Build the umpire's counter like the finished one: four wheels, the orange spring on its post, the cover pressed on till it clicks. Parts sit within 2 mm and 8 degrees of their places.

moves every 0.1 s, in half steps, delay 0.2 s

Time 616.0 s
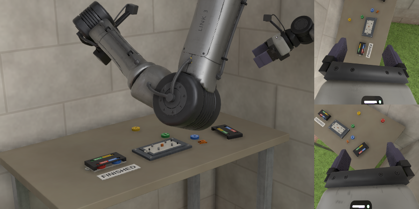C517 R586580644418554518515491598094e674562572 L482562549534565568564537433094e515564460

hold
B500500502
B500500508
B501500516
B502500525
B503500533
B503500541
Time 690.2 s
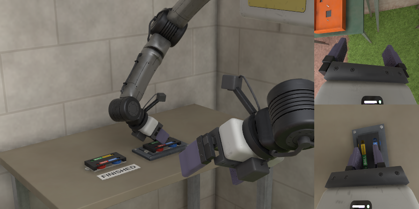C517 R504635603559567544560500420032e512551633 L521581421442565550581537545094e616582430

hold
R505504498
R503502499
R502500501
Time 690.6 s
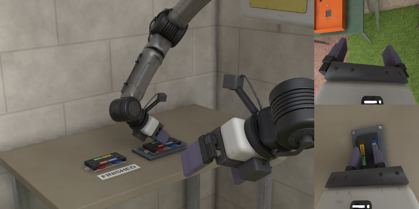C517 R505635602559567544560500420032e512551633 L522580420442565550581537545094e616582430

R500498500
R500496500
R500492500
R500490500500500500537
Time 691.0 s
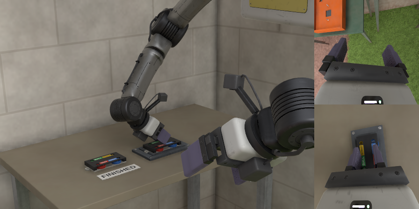C517 R505635602559567544560500420032e513550633 L522580420442565550581537545094e616582430

R500490500 L500502500
R500492500
hold
hold
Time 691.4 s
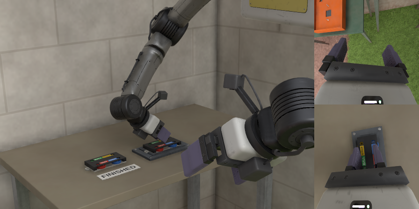C517 R505633602559567544560500420032e512549634 L522580420442565550581537545094e616582430

L500500500
hold
hold
hold
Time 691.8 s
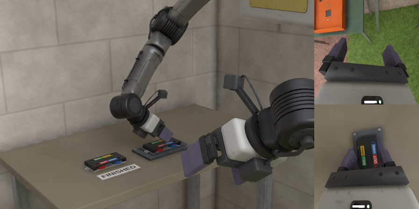C517 R505632602559567544560500420063e512549634 L522580420442565550581537545094e616582430

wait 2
R500486500
R501472498
R509454496
R523444487500500500525
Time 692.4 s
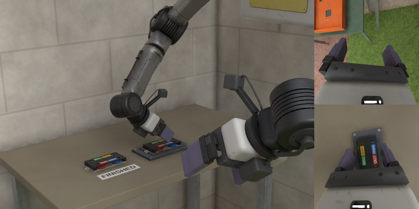C517 R505630602559567544560500420069e512548635 L522580420442565550581537545094e616582430

R542432479
R558428472
R565428466
R567434463
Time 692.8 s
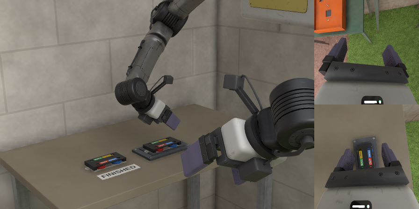C517 R511618599559568544560500420077e513543639 L522580420442565550581537545094e616582430

R562444467
R558454472
R546464477
R537472481
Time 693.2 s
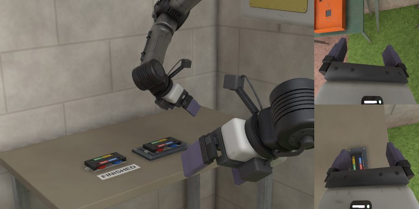C517 R524606592559568545560500420094e515539643 L522580420442565550581537545094e616582430

R525480486
R516488490
R507494495
R503498499
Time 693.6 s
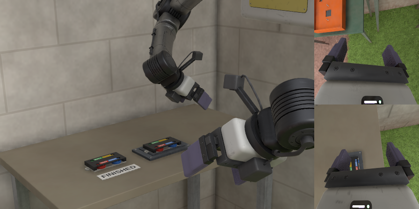C517 R531600589559567544560500420094e515539643 L522580420442565550581537545094e616582430

hold
hold
hold
hold
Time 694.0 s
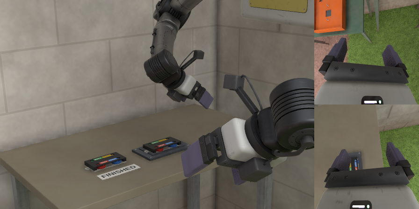C517 R532600589559567544560500420094e515539643 L522580420442565550581537545094e616582430

hold
hold
hold
hold
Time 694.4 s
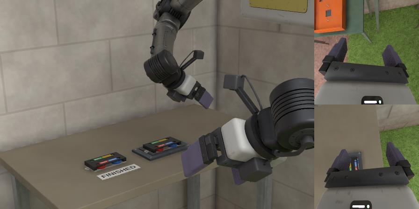C517 R532600589559567544560500420094e515539643 L522580420442565550581537545094e616582430

done
